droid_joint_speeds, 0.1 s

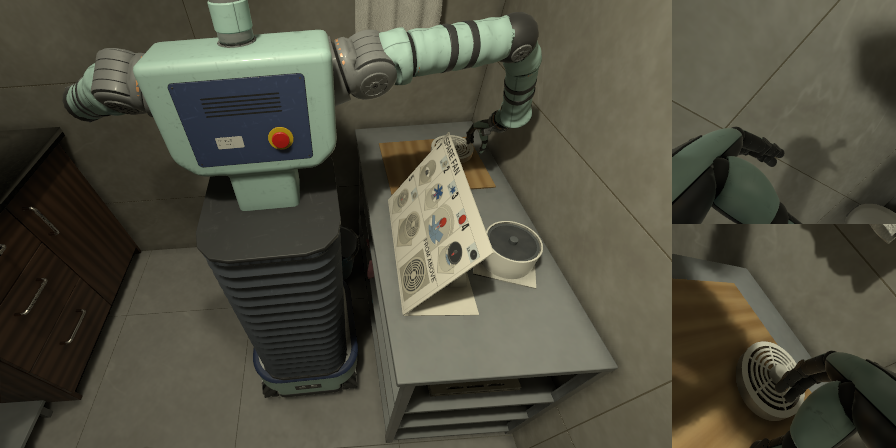R joints 24 98 -90 74 23 37 48, 262 -643 126, -1 1 -100, 98 20 0, 48, tips 12 9 104, 20 69 105, 5 70 105. L joints 43 57 -47 132 69 -109 106, 414 177 271, 0 0 -100, -100 0 0, 81, tips 13 10 103, 18 -89 104, 3 -89 105. Torso joints 318. Base. Camera -646 -131 817, 67 -2 -74, -9 -100 -4

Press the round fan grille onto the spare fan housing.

[0.67, -0.35, -0.20, -0.43, -0.71, -0.23, 1.04, 0.41, 0.000, 0.000, 0.000, 0.000, 0.000, 0.000, 0.000, 0.000, 0.000, 0.00, 0.00, 0.00, 0.01, 0.00, 0.00, 0.00, 0.00, 0.000, 0.000, 0.000, 0.000, 0.000, 0.000, 0.000, 0.000, 0.000, -0.001, 0.000, 0.000, 0.00]
